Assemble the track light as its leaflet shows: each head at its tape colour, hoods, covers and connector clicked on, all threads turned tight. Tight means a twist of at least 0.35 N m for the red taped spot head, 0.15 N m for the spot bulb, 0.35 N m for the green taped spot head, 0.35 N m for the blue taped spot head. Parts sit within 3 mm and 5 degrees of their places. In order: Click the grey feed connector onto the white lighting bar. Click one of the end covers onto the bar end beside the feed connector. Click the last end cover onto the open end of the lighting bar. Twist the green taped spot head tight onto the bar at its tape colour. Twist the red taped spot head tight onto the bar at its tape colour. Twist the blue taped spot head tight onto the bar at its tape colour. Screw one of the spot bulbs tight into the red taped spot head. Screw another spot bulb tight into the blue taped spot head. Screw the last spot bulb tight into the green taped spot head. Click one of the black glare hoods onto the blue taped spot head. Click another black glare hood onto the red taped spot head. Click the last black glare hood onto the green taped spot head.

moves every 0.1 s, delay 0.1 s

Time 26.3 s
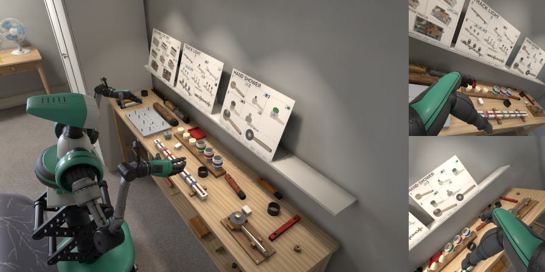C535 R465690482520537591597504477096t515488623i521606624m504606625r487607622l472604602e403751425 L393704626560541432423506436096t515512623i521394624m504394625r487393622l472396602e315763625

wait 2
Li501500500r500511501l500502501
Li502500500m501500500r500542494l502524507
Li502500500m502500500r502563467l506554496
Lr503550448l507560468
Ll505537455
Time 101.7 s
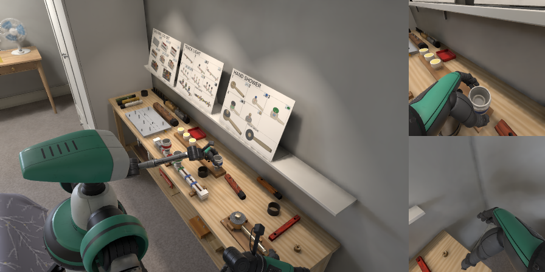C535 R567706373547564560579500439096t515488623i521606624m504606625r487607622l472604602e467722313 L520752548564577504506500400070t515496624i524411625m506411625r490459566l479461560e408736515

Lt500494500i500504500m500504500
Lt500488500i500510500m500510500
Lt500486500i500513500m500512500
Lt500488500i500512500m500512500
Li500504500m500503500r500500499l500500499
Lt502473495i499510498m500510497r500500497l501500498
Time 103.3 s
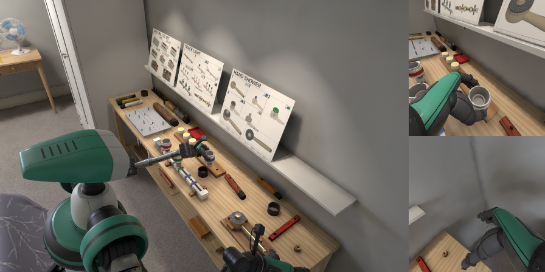C535 R567706373547564560579500439096t515488623i521606624m504606625r487607622l472604602e467722313 L503737538563576515523500403050t514485624i525421625m507420625r490459558l479460552e403738516

L458496471500490501500t506456484r499499498l500499499e486511497
L459501472500490500500e487511495
L465507475500491500500e487511494
L478517484500493501500t505456485r500498499e489510494
L490520493499496501500
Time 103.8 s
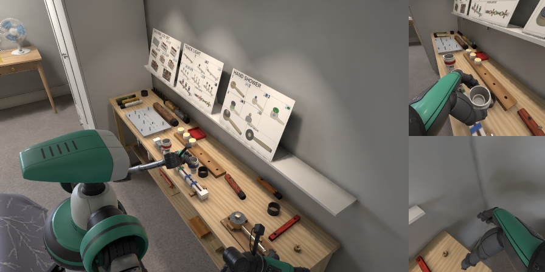C535 R566706373547564560579500439096t515488623i521606624m504606625r487607622l472604602e467722313 L485739525560576525538500408050t516485624i525421625m507420625r490458556l478459551e396743514

L496513498
hold
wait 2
L500500500
hold
L499502499
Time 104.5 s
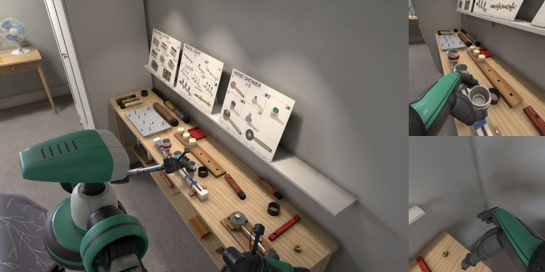C535 R567706373547564560579500439096t515488623i521606624m504606625r487607622l472604602e467722313 L484742525559577525539500408050t516485624i525421625m507420625r490457556l478459551e394745513

L499503498500500501500
L499504498
L500504498500500501500
L500505499
L499504500500500501500
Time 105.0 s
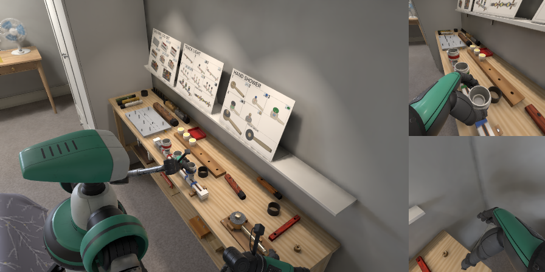C535 R567706373547564560579500439096t515488623i521606624m504606625r487607622l472604602e467722313 L483745524558577525539500408050t516485624i525421625m507420625r490457556l478459551e394745512

L499504500
L500505500
L500505500
L499504500
L499504500
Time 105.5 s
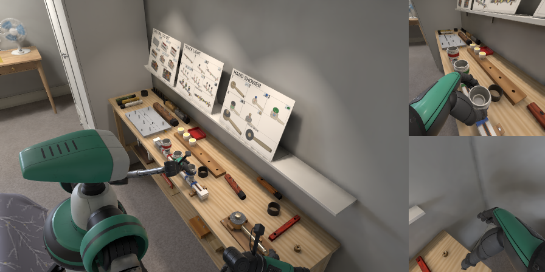C535 R567706373547564560579500439096t515488623i521606624m504606625r487607622l472604602e467722313 L483748524557578525539501408050t516485624i525421625m507420625r490457556l478459551e393746512

L500505500
L500499500
hold
hold
hold
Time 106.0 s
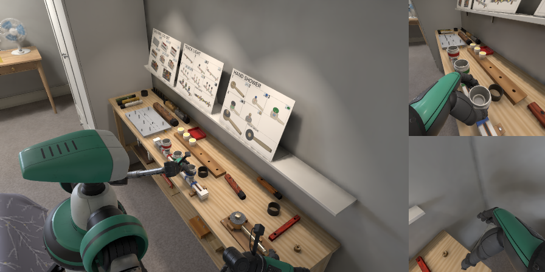C535 R567706373547564560579500439096t515488623i521606624m504606625r487607622l472604602e467722313 L483748524557578525539501408050t516485624i525421625m507420625r490457556l478459551e393746512

hold
hold
L500500501500508500500
L500500502500515500500
L499500502500518500500
L499500503500519500500
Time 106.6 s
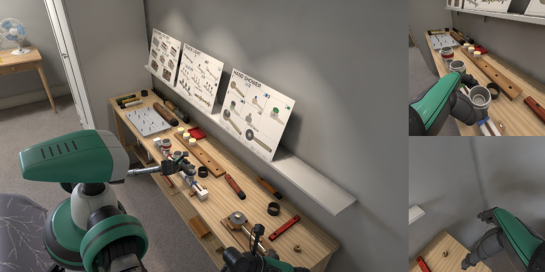C535 R566706373547564560579500439096t515488623i521606624m504606625r487607622l472604602e467722313 L483748524561578514523500403050t516485624i525421625m507420625r490457556l478459551e385745515

L500500503500519500500
L500500502500519500500e474488514
L500500502501519500500
L500500503501518500500
L500500503500518500500
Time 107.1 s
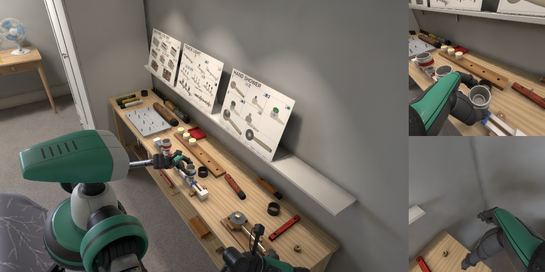C535 R566706373547564560579500439096t515488623i521606624m504606625r487607622l472604602e467722313 L483748524562578493487501401050t517485624i524421625m507421625r490457556l478459551e372739521

L501500502500518500500
L501500502500519500500
L501500502500519500500
L501500502500518500500
L501500502500518500500e489481509
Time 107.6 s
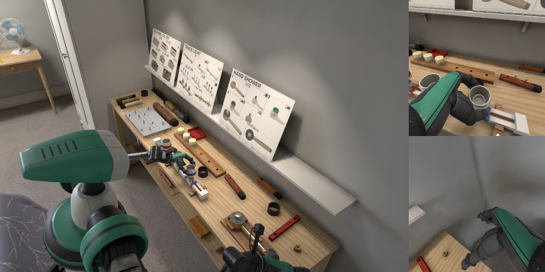C535 R566706373547564560579500439096t515488623i521606624m504606625r487607622l472604602e467722313 L483748525556578472454501411050t517485624i524421625m507421625r490457556l478459551e362731526

L501500502500518500500
L501500502500518500500
L501499502500519500500
L502499502500519500500
L502499502500518500500
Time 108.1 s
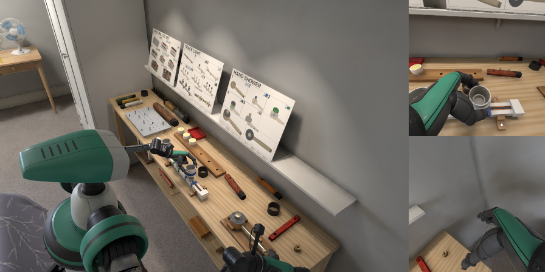C535 R567706373547564560579500439096t515488623i521606624m504606625r487607622l472604602e467722313 L483748525542578454426500432050t517485624i524421625m506421625r490457556l478459551e360723530

L502499502501518500500
L502499501501517500500
L502499501500515500500t503455484i497524495m499520495
L502499500500514500500
L502499500500514500500
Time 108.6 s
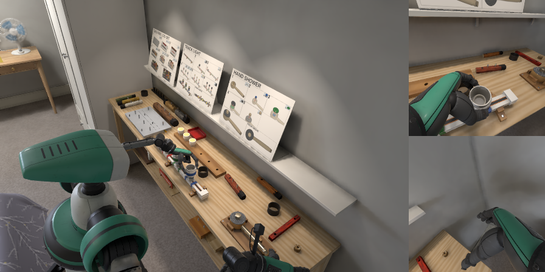C535 R567706373547564560579500439096t515488623i521606624m504606625r487607622l472604602e467722313 L483748525528579445410501456049t518486625i523421625m505422625r490457556l478459551e365724531

L502499500500515501500
L501499500500514501500t501454484i498523495m501519495
L501499500499511501500
L501499500499508501500t500455484m501518495
L500499500500506501500t499456485i499522496
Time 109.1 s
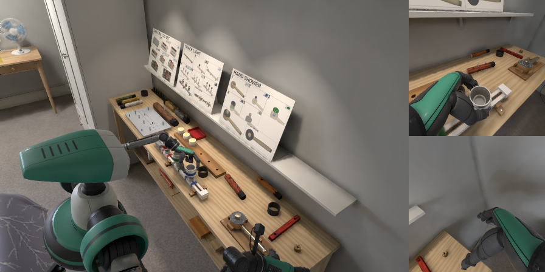C535 R567706373547564560579500439096t515488623i521606624m504606625r487607622l472604602e467722313 L484748525516578440403501475049t519486625i522421625m505422625r490457556l478459551e371726530

L500499499500506501500
L500499500500500500500
Lt497456485m501517496
hold
hold
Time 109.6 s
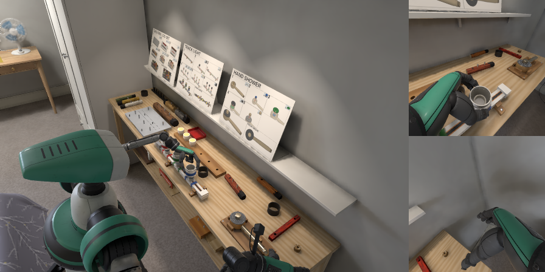C535 R566706373547564560579500439096t515488623i521606624m504606625r487607622l472604602e467722313 L484748526517578440403502475049t519486625i523421625m505423625r490457556l478459551e371726530

hold
Lt498464491i499517497m501514497
Lt498486498i500507499m500505499
L500498499t500501500i500499500m500499500
L500496500
L498485506501499501500t500501500i500498500m500498500
L496475515503496502500t501501500i500498500m500498500
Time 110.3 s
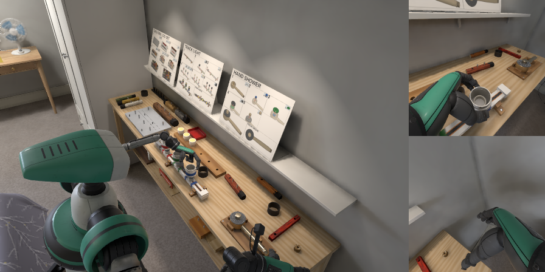C535 R567707373547564560579500439096t515488623i521606624m504606625r487607622l472604602e467722313 L484745527516579441403501475054t518489625i523419625m505421625r490457556l478459551e372725531

L496474528505492505500t500504499i500495500m500495500r500501501l500500501
L498479538507488507500t498509499i500490500m501490500r500502504
L499484545509486508500t497506500i501493500m501493500r500501503l501502505
L500489547510485508500t497502500i501498500m501497500r500502506l500501503
L500492547510485508500t498498500i501502500r500501504
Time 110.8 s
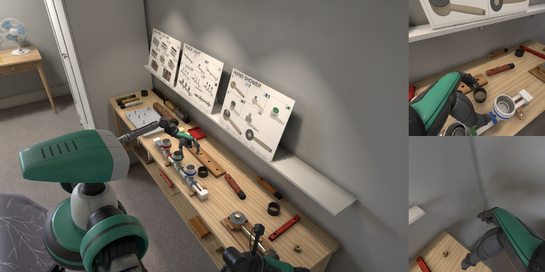C535 R567706373547564560579500439096t515488623i521606624m504606625r487607622l472604602e467722313 L483735548517588456411495455070t516496624i524411625m506412625r490459560l478460555e375717535

L501494547510486508500i500502500r500500504l501502503
L501496547510486508500r500500502l501502503
L502498548510485507500r500500502l501501503
L502498548510485507500r500500502
L502498548510485508500r500500502
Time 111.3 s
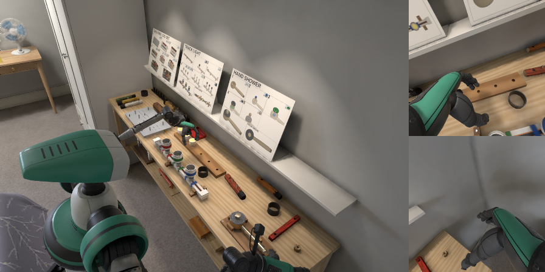C535 R567706373547564560579500439096t515488623i521606624m504606625r487607622l472604602e467722313 L484734574514596476427493432067t515494624i524413625m506412625r490459565l479462558e386711536

L502500547510485508500l500499501
L502502547510486508500
L502506546510486508500
L503511542510486507500
L502519529509490506500
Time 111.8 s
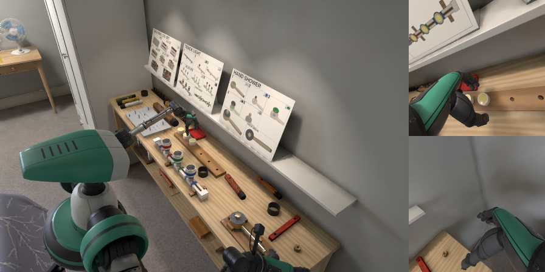C535 R567706373547564560579500439096t515488623i521606624m504606625r487607622l472604602e467722313 L484736600503600494449497414067t515494624i524413625m506412625r490459566l479461559e402704534

L501523515506494504500
L501516505503497502500
L501506501
L500501500
hold
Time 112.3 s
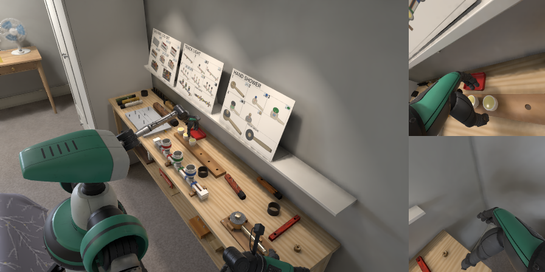C535 R567706373547564560579500439096t515488623i521606624m504606625r487607622l472604602e467722313 L485742604499600499454499411067t515494624i524413625m506412625r490459566l479461559e406704532

L500501500t500496500i500503500m500503500
L500509501t500494500i500505500m500505500
L500518501501499499500i500505500m500505500
L500523501t500495500i500502500m500502500
L500523502t500486499i500507500m500506499r500500497l500500498
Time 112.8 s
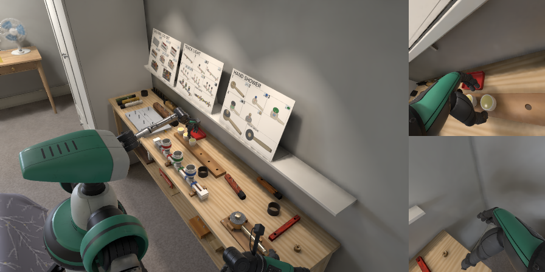C535 R567706373547564560579500439096t515488623i521606624m504606625r487607622l472604602e467722313 L485749604500600500455500411056t515488624i524418625m506417625r490459566l479461559e405707531

L500522501t500500501i500501500m500501500r500501500l500500501
L500520500t500504500l500500501
L500517500i500497500r500500501
L500512500
L500506500
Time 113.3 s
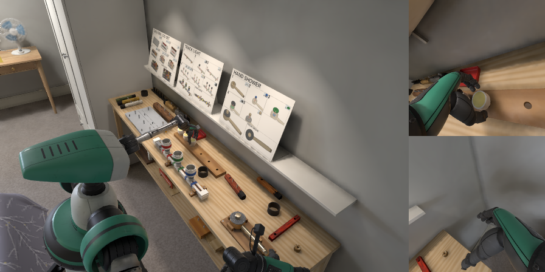C535 R567706373547564560579500439096t515488623i521606624m504606625r487607622l472604602e467722313 L485759605500600500455500411055t515488624i524418625m506418625r490460566l478461560e406711530

hold
L499500500
hold
L500500500500499500500
hold
Lt500493500i500506500m500505500
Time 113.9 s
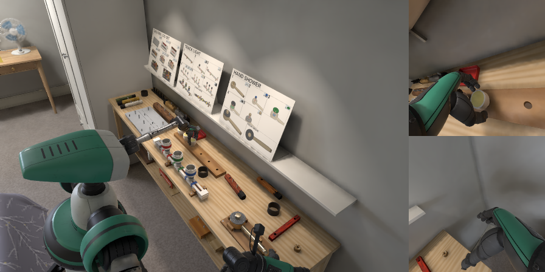C535 R567706373547564560579500439096t515488623i521606624m504606625r487607622l472604602e467722313 L485760605500600500455500411055t515488624i524418625m506418625r490460566l478461560e407711530

Lt500487500i500511500m500511500
L499499500t500488500i500512500m500512500
Lt500490500m500511500
Lt501487498i499505499m500505498r500500499l500500499
Lt503470491i498512497m499511495r500500497l501500497
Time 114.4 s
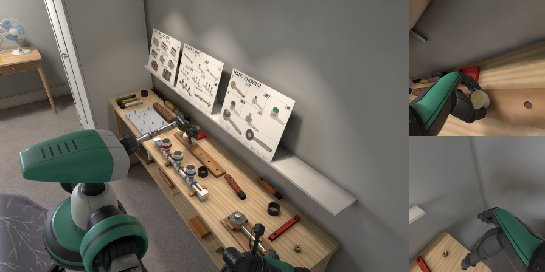C535 R567706373547564560579500439096t515488623i521606624m504606625r487607622l472604602e467722313 L484759605500600500455501410038t515481625i524428626m507428626r490460566l478461560e406711530

Lt504458483i498518494m499517492
Li498519494r500500497l501499497
L500492499t504459482i498524492m500523491r500500497e497495503
L500477499500501500500t504459483l500500498
L496465493500502500500i497524493m499523491r500500497l500500498
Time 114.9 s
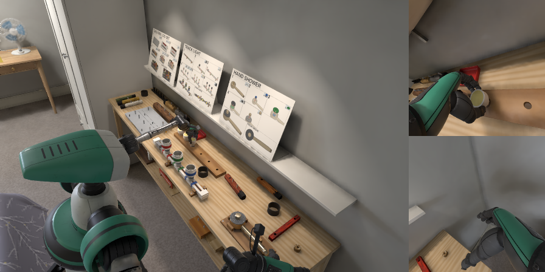C535 R567707373547564560579500439096t515488623i521606624m504606625r487607622l472604602e467722313 L485755605500600500455500411035t515477624i525428625m507427625r490460561l479460555e405709531

L490459482500503500500
L484461472500503500500t506458482r500499497l500499498
L480463465500504500500
L479467461499504500500l500499498
L478468459499504500500r499499498l500499498
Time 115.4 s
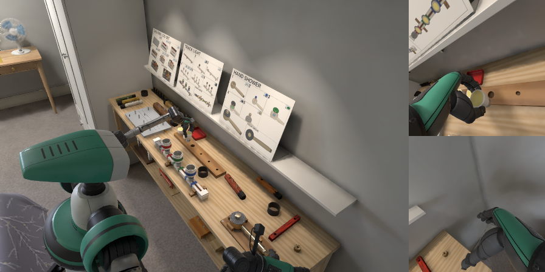C535 R567706373547564560579500439096t515488623i521606624m504606625r487607622l472604602e467722313 L476735590501600502450502414035t514478624i524428625m506427625r490459557l479459552e387709537

L478470459499504501500e468490505
L478471459499504501500
L478471458498504501500r500498499
L477471458498504501500
L478472459499504501500
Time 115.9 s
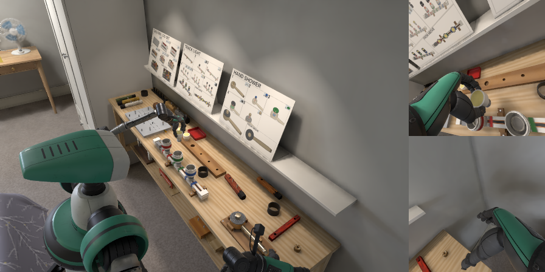C535 R567706373547564560579500439096t515488623i521606624m504606625r487607622l472604602e467722313 L464719568501600501444502417035t515478624i524428625m506427625r490457555l478458551e371704538

L479473460499504500500
L481476465499504500500
L484480471499503501500
L489486480
hold
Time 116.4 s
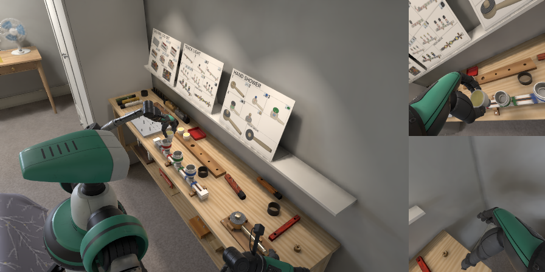C535 R567706373547564560579500439096t515488623i521606624m504606625r487607622l472604602e467722313 L455708551500600501439501421035t515478624i524428625m506427625r490457555l478458551e364699538

hold
L501499500
hold
R500498500 L499497500
R499493500e502502505 L499493500e499495499
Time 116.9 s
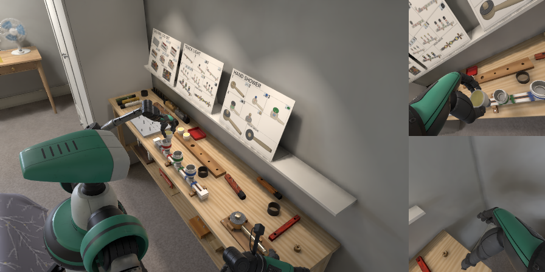C535 R567706373547564560579500439096t515488623i521606624m504606625r487607622l472604602e467722313 L455707550500600501439501421035t515478624i524428625m506427625r490457555l478458551e365699538

R499486499e502501509 L499486499e500491498
R499480500e501494509 L499480499500500499500e501487497
R499478500500500500500e502489508 L499477499e502484496
R499474500e503486508 L499474499e505483497
R500475500e503485507 L500475500e504482497
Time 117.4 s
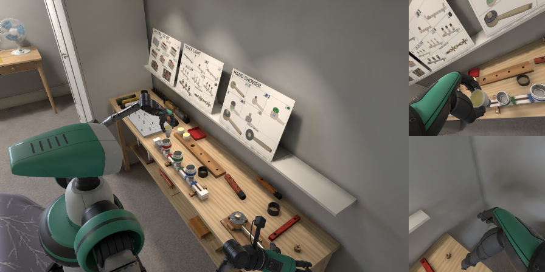C535 R566695372547564560579500439096t515488623i521606624m504606625r487607622l472604602e469718318 L454696550501600501439501421035t515478624i524428625m506427625r490457555l478458551e366692537

R500478501500500500500e501485506 L501478501e502482497
R500480501e500485506 L500480500e501483497
R500479500e500484505 L500479500e501482497
R500480500e500484505 L500479500e501482497
R500480500e500484506 L500480500e502483497
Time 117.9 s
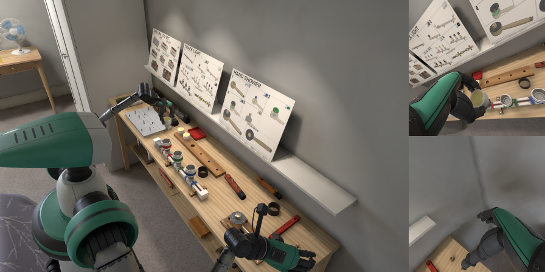C535 R566683373547564560579500439096t515488623i521606624m504606625r487607622l472604602e470709321 L455684550501600501439501421035t515478624i524428625m506427625r490457555l478458551e368682535

R500479500e500484507 L500479500e501482497
R500479500e500484507 L500479500e501481497
R500479500e501484507 L500479500e502481497
R500480500e501484507 L500480500e502482497
R500481501e500485507 L501481500t507458482e502482497
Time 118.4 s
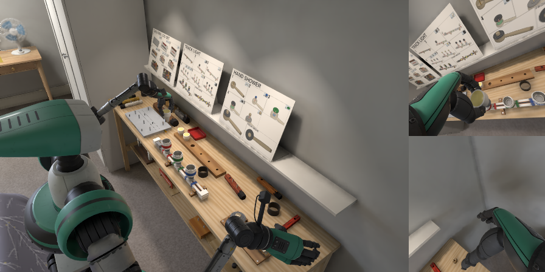C535 R566672373547564560579500439096t515488623i521606624m504606625r487607622l472604602e470700325 L455673550501600501439501421035t515478624i524428625m506427625r490457555l478458551e369672533

R501481501e501485509 L501481500e502482497
R501481500e501486510 L500480500e502483497
R500482500e500487511 L500482500e502484497
R500486501e498489512 L500486500e501485497
R500492501e498494512 L500491500e501490497
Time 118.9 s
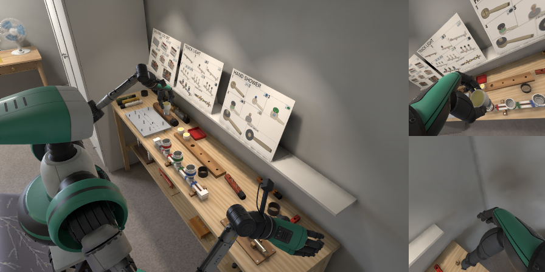C535 R567662373547564560579500439096t515488623i521606624m504606625r487607622l472604602e470693330 L455663550501600500439501421035t517478624i524428625m506428625r490457555l478458551e369663532

R500497500e500500511 Le502498498
Re501503506
L501500500500500501500
hold
Lt503458482m500521492
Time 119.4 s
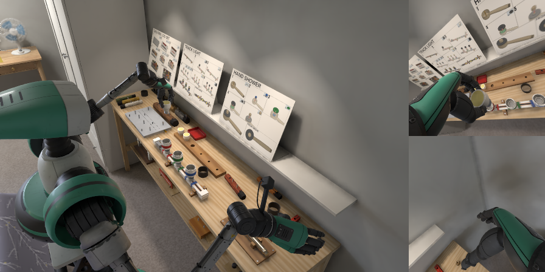C535 R567662373547564560579500439096t515488623i521606624m504606625r487607622l472604602e470693333 L455663550500600500439500421035t517478624i524428625m506428625r490457555l478458551e370663531

L498500502500499500500
L496508508500492500500
L495517514500485499500
L495522517500482500500
L495522517500482500500
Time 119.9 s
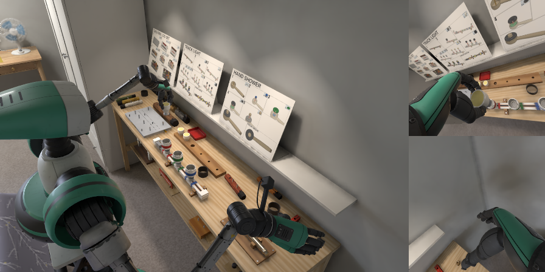C535 R567662373547564560579500439096t515488623i521606624m504606625r487607622l472604602e470693333 L453669555500600500455501411035t516478624i524428625m507428625r490457555l478458551e369665531

L496522517500482500500
L495522517500482500500
L495522517500482500500
L495521516500482500500
L495522516500481500500
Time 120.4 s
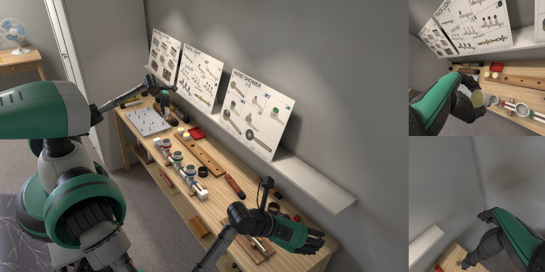C535 R567661373547564560579500439096t515488623i521606624m504606625r487607622l472604602e470693333 L451682565500600500487500401035t516478624i524428625m507428625r490457555l478458551e370668530

L495522517500481500500
L495522516500482500500
L495522516501482500500
L496523516501482500500
L496523515500482500500
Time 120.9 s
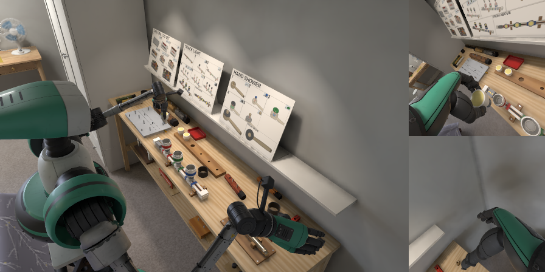C535 R567661373547564560579500439096t515488623i521606624m504606625r487607622l472604602e470693333 L448694574500600500522500402035t516478624i524428625m507428625r490457555l478458551e375672528

L495523514500482500500
L496524514500482500500
L496524513500482500500t503459483m499521492
L497525511500482500500e515502496
L498526508500482500500
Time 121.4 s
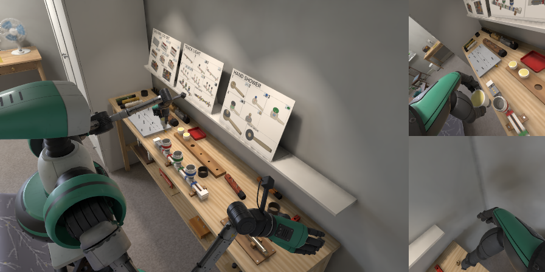C535 R567661373547564560579500439096t515488623i521606624m504606625r487607622l472604602e470693333 L446708581500600500554500416035t515478624i524428625m506428625r490457555l478458551e383675525

L498527505500482500500
L499527504500482500500
L499528503501482500500
L500527501501486500500
L500523500500491500500
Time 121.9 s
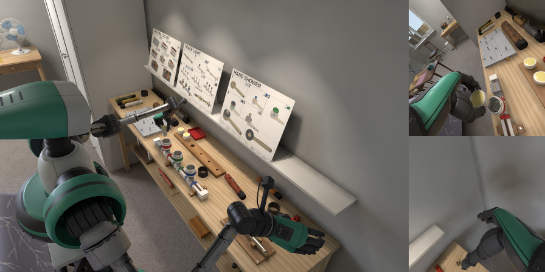C535 R567661373547564560579500439096t515488623i521606624m504606625r487607622l472604602e470693333 L446723583500600500578500437035t515478624i524428625m506428625r490457555l478458551e393677521

L500513500500496500500
hold
hold
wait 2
L500500500
L501502501
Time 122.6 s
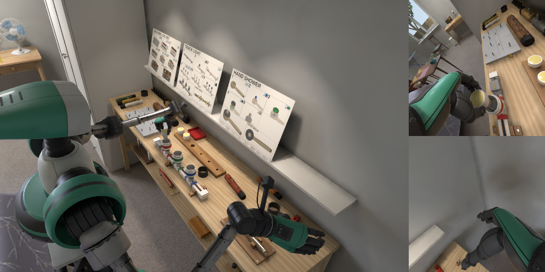C535 R567661373547564560579500439096t515488623i521606624m504606625r487607622l472604602e470693333 L446727583500600500580500440035t515478624i524428625m506428625r490457555l478458551e395677520

L502503501
L502504500
L501505500t505460483i497522493m499520492
L500505500
L500505500
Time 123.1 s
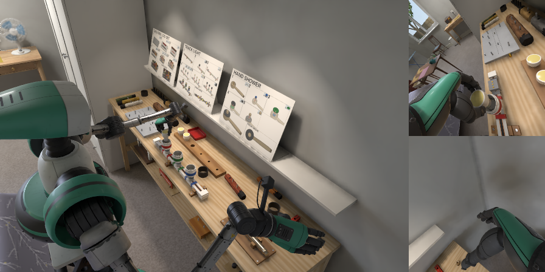C535 R567661373547564560579500439096t515488623i521606624m504606625r487607622l472604602e470693333 L446729583500600500580500440035t515478624i524428625m506428625r490457555l478458551e396677519

L500505500t505458482i497523493m500521492
L500505500
L500505500
L500505500
L500505500
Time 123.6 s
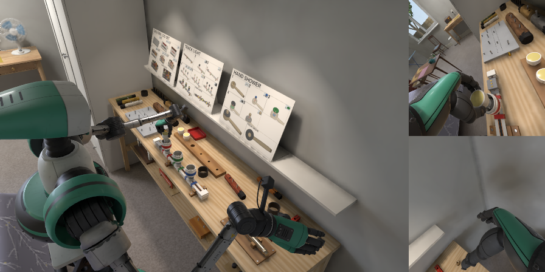C535 R567661373547564560579500439096t515488623i521606624m504606625r487607622l472604602e470693333 L446732583500600500580500440035t515478624i523428625m506428625r490457555l478458551e397678518

L500505500
L500505500
L499504500
L499504500
L500505500
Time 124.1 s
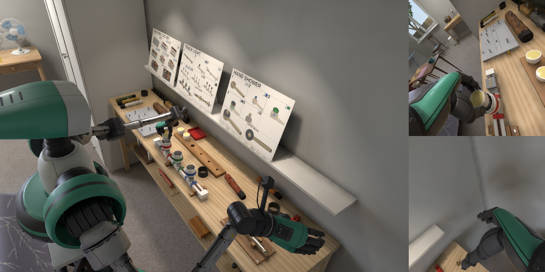C535 R567661373547564560579500439096t515488623i521606624m504606625r487607622l472604602e470693333 L446735583500600500580500440035t515478624i523428625m506428625r490457555l478458551e397679518

L500505500
L500505500
L500505500
L500505500
L500499500
